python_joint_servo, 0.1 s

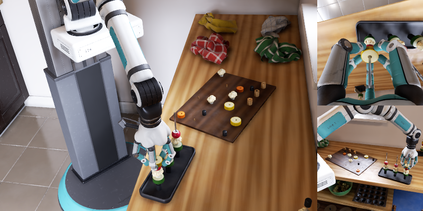R joints 13 53 74 1 52 -77, 696 -140 958, 0 1 -100, 44 90 1, 38, tips 0 -28 147, 25 -8 147, 15 21 148, -16 22 147, -26 -8 147. Torso joints 780. Base. Camera 1431 -606 1797, -67 45 -59, 61 79 -8
arm.servo_j([0.222, 0.930, 1.300, 0.012, 0.911, -1.350])
arm.gripper.move(0.038)
arm.move_thumb(0.000, -0.028, 0.147)
arm.move_index(0.025, -0.008, 0.147)
arm.move_middle(0.015, 0.021, 0.148)
arm.move_ring(-0.016, 0.022, 0.147)
arm.move_little(-0.026, -0.008, 0.147)
torso.move(0.780)
base.move(0.000, 0.000, 0.000)

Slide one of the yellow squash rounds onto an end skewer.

arm.gripper.move(0.049)
arm.move_thumb(0.000, -0.033, 0.146)
arm.move_index(0.030, -0.010, 0.147)
arm.move_middle(0.019, 0.027, 0.147)
arm.move_ring(-0.019, 0.026, 0.146)
arm.move_little(-0.031, -0.010, 0.146)
